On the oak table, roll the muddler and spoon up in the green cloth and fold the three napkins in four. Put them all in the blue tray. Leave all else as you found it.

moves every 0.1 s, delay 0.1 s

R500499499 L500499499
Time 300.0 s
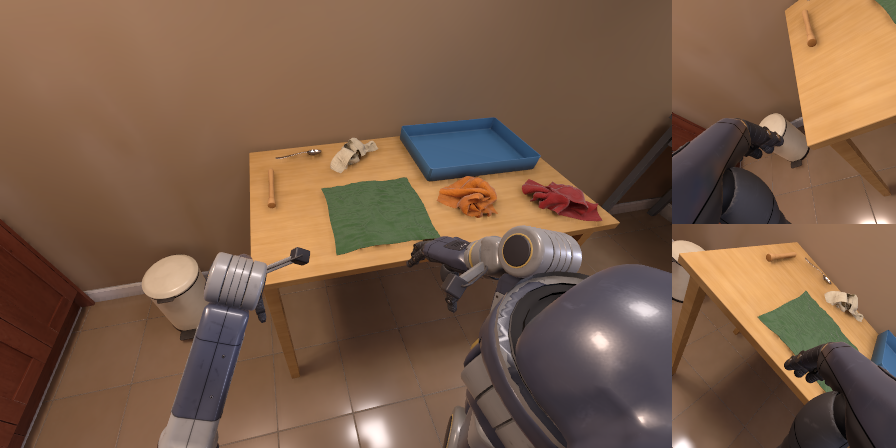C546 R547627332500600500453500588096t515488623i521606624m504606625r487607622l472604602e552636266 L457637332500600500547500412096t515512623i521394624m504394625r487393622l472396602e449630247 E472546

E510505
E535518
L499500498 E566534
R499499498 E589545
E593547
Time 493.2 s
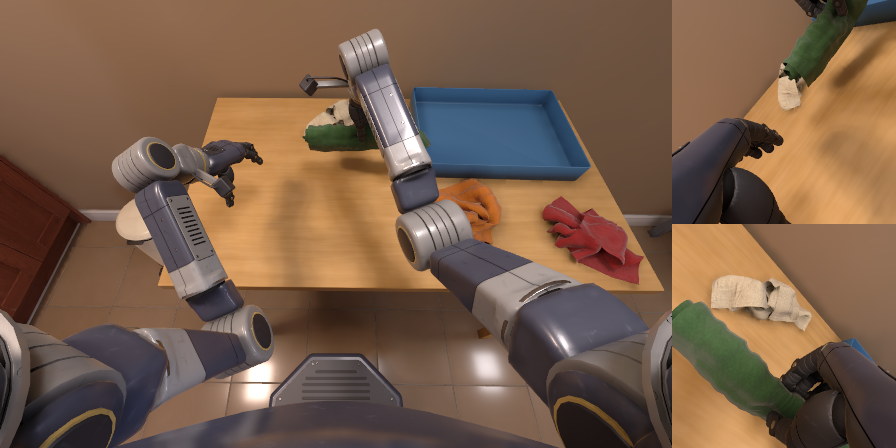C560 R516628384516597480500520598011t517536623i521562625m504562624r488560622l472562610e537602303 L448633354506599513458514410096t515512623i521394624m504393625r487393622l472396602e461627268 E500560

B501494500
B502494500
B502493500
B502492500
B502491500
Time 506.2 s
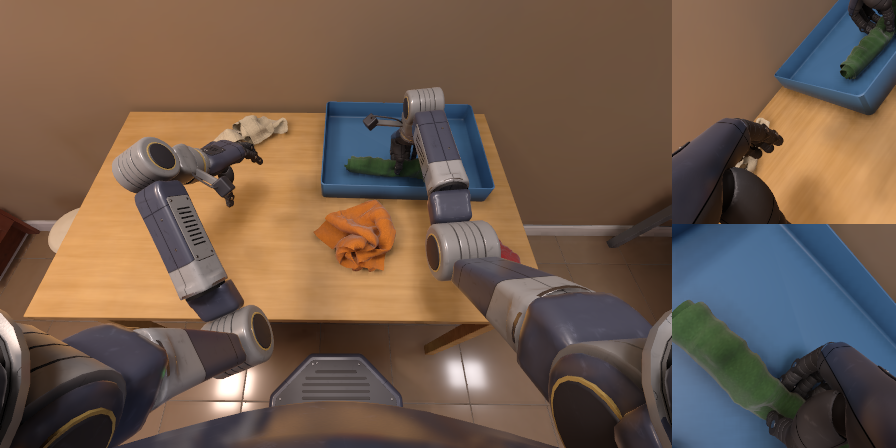C560 R542658384504595468500532595010t517537623i522562625m504562624r488560622l472562610e549609299 L448633354506599513458514410096t515512623i521394624m504393625r487393622l472396602e461627268 E500560

R500502492499500503500
R500502494499500502500
R501501496
Rt500516494
R500500498
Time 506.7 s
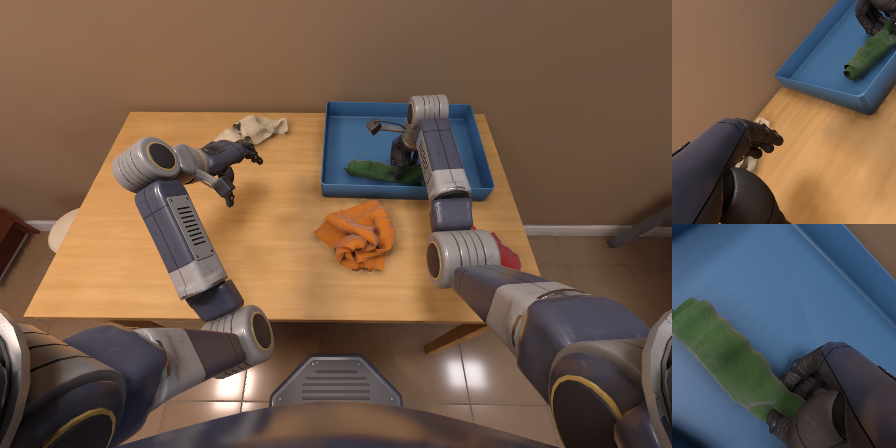C560 R542660381500594466500534594009t517538623i522562625m504561624r488560622l472561610e550611297 L448633354506599513458514410096t515512623i521394624m504393625r487393622l472396602e461627268 E500560

hold
Ri499488497
hold
Rm501497500r500498499
Rm501497499
Rt500517493i499488496l501498499
Rm500497499r500498500
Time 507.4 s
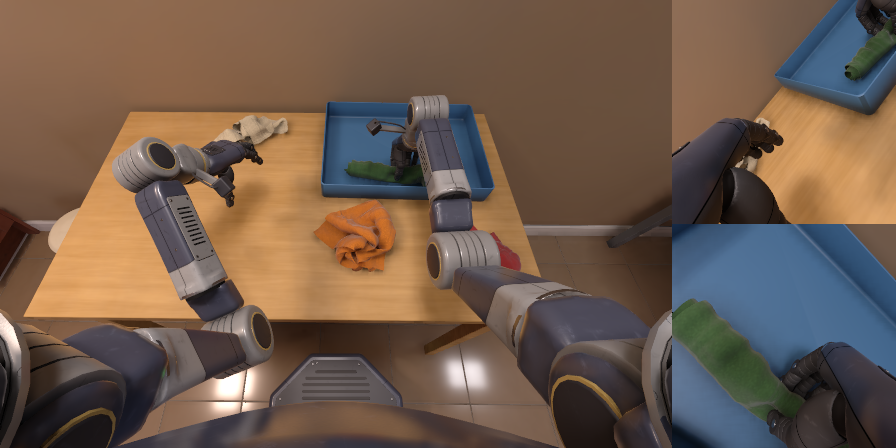C560 R542660381500594466500534594008t517538623i521562625m504560624r487559622l472561610e550611297 L448633354506599513458514410096t515512623i521394624m504393625r487393622l472396602e461627268 E500560

Ri499488496
hold
hold
hold
hold
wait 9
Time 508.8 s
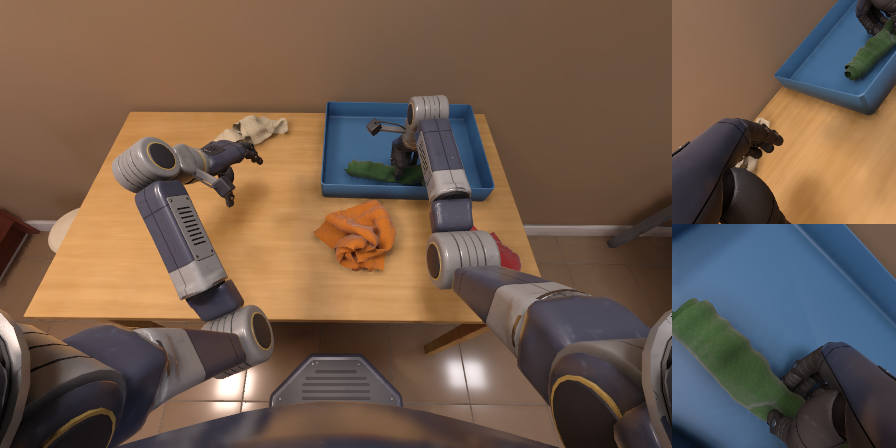C560 R542660381500594466500534594007t517538622i521562625m504560624r487558622l472561609e550611297 L448633354506599513458514410096t515512623i521394624m504393625r487393622l472396602e461627268 E500560

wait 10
Rt500517494
hold
hold
R500499499i500487496m500497499l500498500
hold
R500499498501500500500t500513495i500490497m500498499
